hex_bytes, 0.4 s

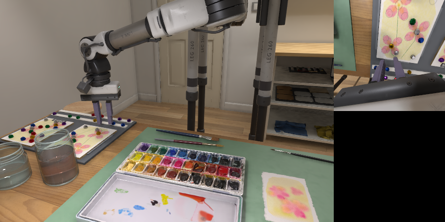R -206 305 694, 0 100 1, -100 0 1, 23. Base. Camera 350, -1 37 93, 100 3 0

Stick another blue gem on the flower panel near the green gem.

69076A872800800800C94800800800
